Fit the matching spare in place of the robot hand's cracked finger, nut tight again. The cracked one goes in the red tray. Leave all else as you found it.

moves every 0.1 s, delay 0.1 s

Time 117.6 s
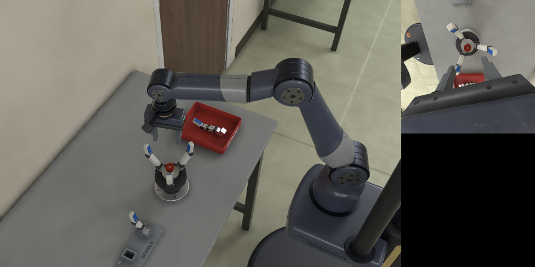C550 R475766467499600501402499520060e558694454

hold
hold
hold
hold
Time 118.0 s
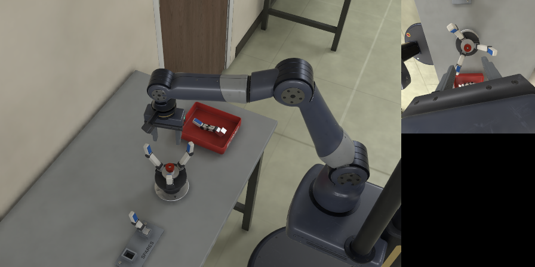C550 R475766467499600501402499520060e558694454

done
